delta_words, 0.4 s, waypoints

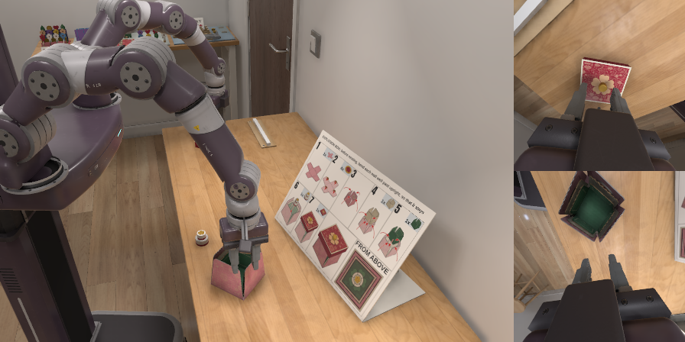R -32 698 696, -1 100 0, 97 1 25, 35. L -152 746 1482, 1 100 0, -47 0 -88, 45. Base. Camera 835, 0 55 84, 100 1 0

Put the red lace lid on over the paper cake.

R right 0 tipaway 0 L left 16 down 49 near 5 ccw 1 B500500500
